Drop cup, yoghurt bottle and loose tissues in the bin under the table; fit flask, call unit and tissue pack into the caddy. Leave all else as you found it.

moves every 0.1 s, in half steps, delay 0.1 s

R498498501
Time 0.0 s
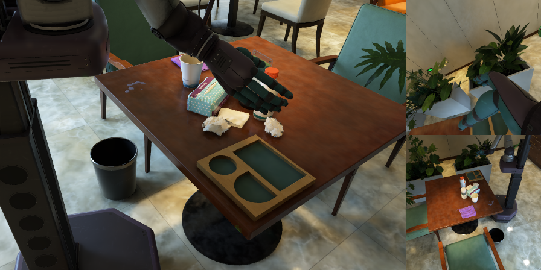C538 R539578400584546530528511405096t515488623i521606624m504606625r487607622l472604602e458487363

R499500503
R502502506500498500500
R508504514497494499500e517502508
R515508526497488497500e530500513
R521512539495482498500e542500523
R529518553495476498500e555502531
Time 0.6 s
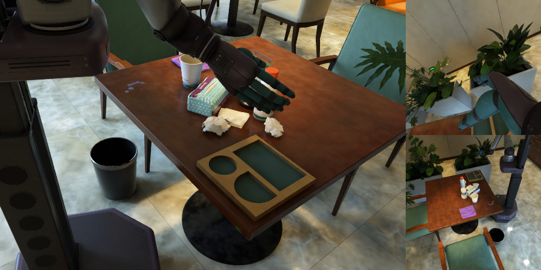C538 R540579403583546533532510406096t515488623i521606624m504606625r487607622l472604602e460487364

R532524565492470497500e565502540
R535528577490464498500e572502552
R533530588488460497500e579502562
R531534598486454497500e581502572
R527538606486450497500e583504582
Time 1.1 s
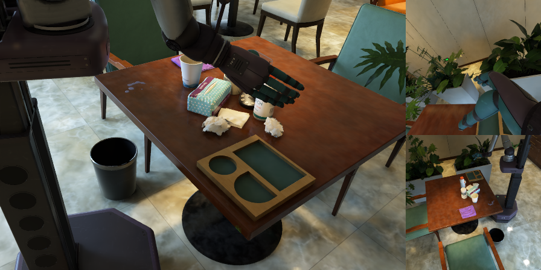C538 R547585417574547548553503415096t515488623i521606624m504606625r487607622l472604602e473488372

R521542611483446496500e583504593
R514544616481444497500e579504603
R506544617480442498500e571504611
R499544616478442499500e562504615
R493544612478442499500e553502614
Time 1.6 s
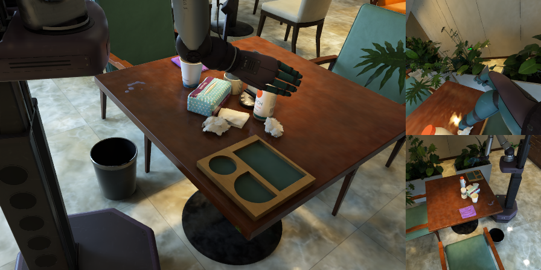C538 R551594441553553567581493442096t515488623i521606624m504606625r487607622l472604602e490489391

R486542606478442500500e543504616
R484540596478444500500e533502614
R480536585478448500500e525502609
R479532574478454500500e516502600
R479526563480460500500e510502589
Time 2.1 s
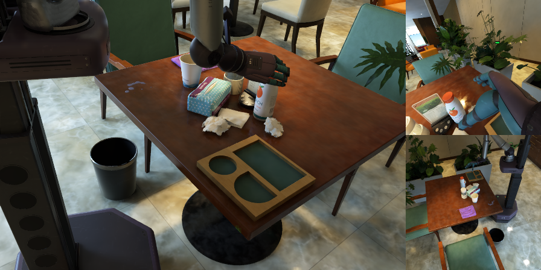C538 R547603462525563573597487479096t515488623i521606624m504606625r487607622l472604602e498490414

R483522551482466499500e506502576
R484518539487472499500e502502562
R488512527488478498500e500502546
R492506517e499502529
R494502507e500500515
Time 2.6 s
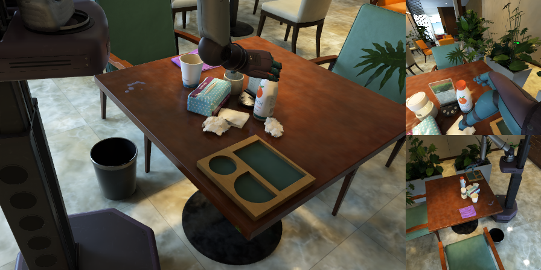C538 R543607471509571570599485502096t515488623i521606624m504606625r487607622l472604602e500490429

hold
R497500499500498500500
hold
hold
hold
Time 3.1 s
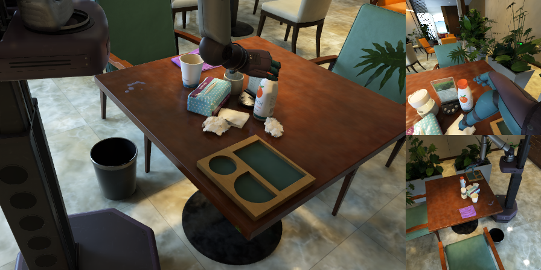C538 R543608472508572569599485504096t515488623i521606624m504606625r487607622l472604602e500490431

B496501505
B484505518
B468509536
B455512550
B450513556
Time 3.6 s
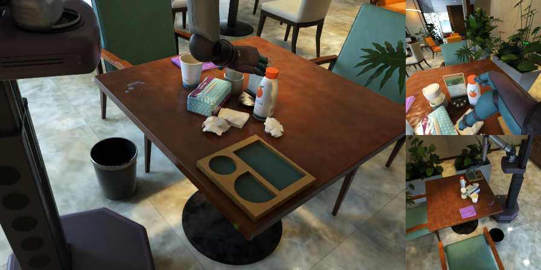C538 R531608480503572570598485511096t515488623i521606624m504606625r487607622l472604602e493490435

R498498501 B453513552
B464510540
B481505523
hold
hold
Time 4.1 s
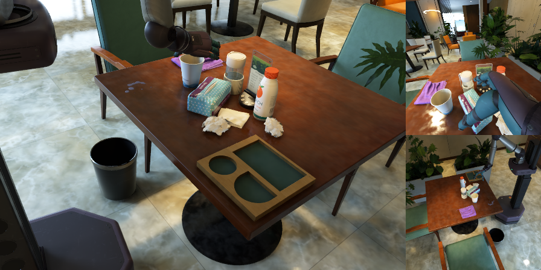C538 R501607496493572569596485525096t515488623i521606624m504606625r487607622l472604602e468490447

hold
hold
hold
hold
hold
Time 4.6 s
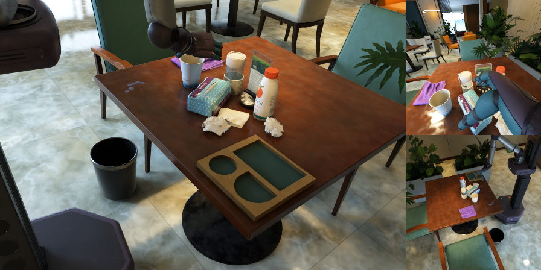C538 R503608496493572569596485525096t515488623i521606624m504606625r487607622l472604602e469490447

hold
Rt500499499i500502499
Rt500492497i500509496m500505498r500502499
Rt498485492i500517490m500513493r500510495l499505497
Rt499481487i500522484m500520486r500516490l499511492
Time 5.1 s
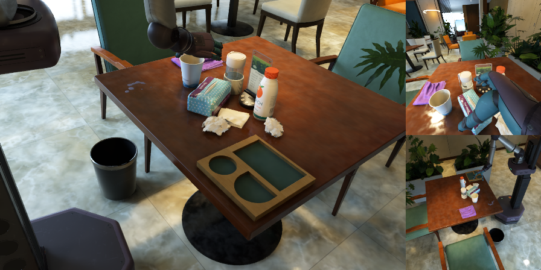C538 R503608496493572569596485525096t515483621i521609623m504609624r487608621l472605602e469490447

Rt500484487i500516487m500514488r500516488l498517485
Rt501491492i500510491m500510491l499513488
Rt501495495i500504495m500506495r500508493
Rt501498497r500506495l499505495
Rt500501500i500498501m500499501r500502499l500501498
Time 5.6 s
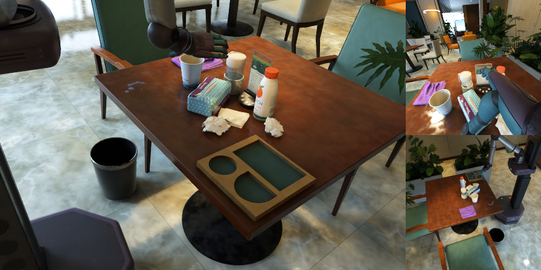C538 R503608496493572569596485525096t515464607i521630607m504630609r487628607l470622587e469490447

R495498515497502499500t500508508i500488510m500488510r500488509l502489511
R492498543496504500500t500512510r500488510
R485498578491508499500t500511508i500487509m500488509r500488509l501495505
R482502606485514500500t500508505i500494504m500494504r500495503l500497502
R481510623480520500500i500496503m500496503r500496502
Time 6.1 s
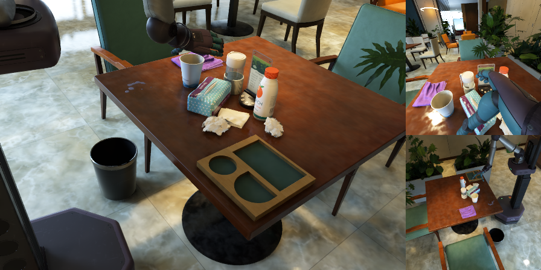C538 R502608504495574567596486523096t515476616i521616618m504616620r487617616l472613596e467490451

R478522631477528501500t500504502m500498501r500498501
R479542624479528502500i500494502m500496501
R480562613482526503500t500495497i500499500m500499500e430548638
R488574590487520501500t500501500i500499500
R495574565t500513504i500494502m500497501
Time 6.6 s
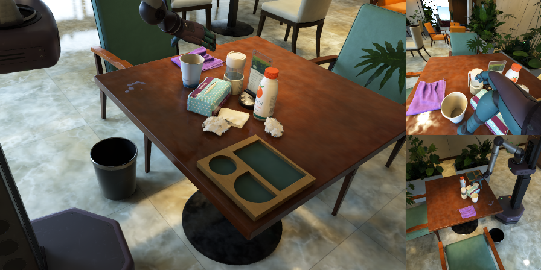C538 R499615528504582557599490508096t515478618i521611621m504612621r487614617l472611597e455492475

R499556538t500502501i500501500m500501500
R500534515t500505502i500499501m500498501
R500512504500500500500t500494498i500505498m500502499
R500502500
hold
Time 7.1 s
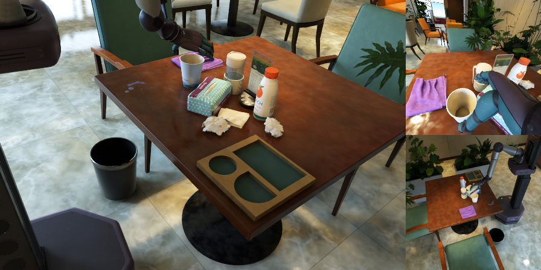C538 R499625535506584555599489504096t515484620i521611621m504612622r487614617l472611597e452501487

Rm500501500
hold
hold
R498498496
R500496496
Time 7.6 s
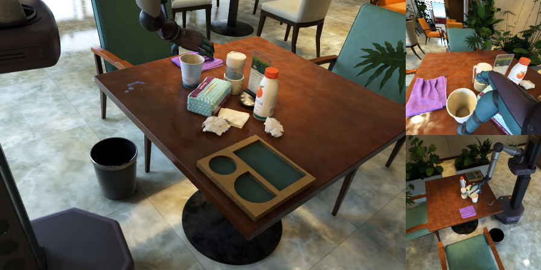C538 R499625535506584555599490505096t515481619i521613620m504614621r487614617l472611597e452501487

hold
hold
R498498496
hold
hold
